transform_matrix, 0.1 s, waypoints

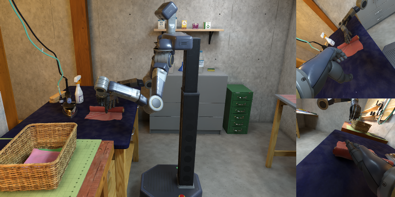R 419 -45 863, -34 38 -86, 20 92 33, 29, tips 56 104 75, 27 142 99, 4 153 102, -18 145 97, -39 125 83. L 423 323 1020, 4 -17 -98, -20 96 -18, 58, tips 15 -10 124, 21 -83 125, 4 -83 125, -12 -84 122, -27 -86 109. Base. Camera 134 1609 1511, 3 -95 -32, -100 -3 0
right matrix: -0.918 0.203 -0.339 0.419 0.062 0.921 0.384 -0.045 0.391 0.332 -0.859 0.863; gripper: 0.029; thumb: 0.056 0.104 0.075; index: 0.027 0.142 0.099; middle: 0.004 0.153 0.102; ring: -0.018 0.145 0.097; little: -0.039 0.125 0.083
left matrix: -0.979 -0.198 0.043 0.423 -0.202 0.964 -0.172 0.323 -0.007 -0.178 -0.984 1.020; gripper: 0.058; thumb: 0.015 -0.010 0.124; index: 0.021 -0.083 0.125; middle: 0.004 -0.083 0.125; ring: -0.012 -0.084 0.122; little: -0.027 -0.086 0.109
base: 0.000 0.000 0.000

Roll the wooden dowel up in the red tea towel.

right matrix: -0.916 0.206 -0.344 0.419 0.066 0.924 0.377 -0.044 0.395 0.322 -0.860 0.861; thumb: 0.056 0.104 0.074; index: 0.027 0.143 0.096; ring: -0.018 0.145 0.098; little: -0.040 0.122 0.086
left matrix: -0.979 -0.199 0.039 0.421 -0.203 0.964 -0.174 0.325 -0.003 -0.178 -0.984 1.023; gripper: 0.060; thumb: 0.015 -0.009 0.124; index: 0.021 -0.084 0.125; middle: 0.004 -0.084 0.125; ring: -0.012 -0.085 0.122; little: -0.027 -0.087 0.109
base: 0.000 -0.001 0.000
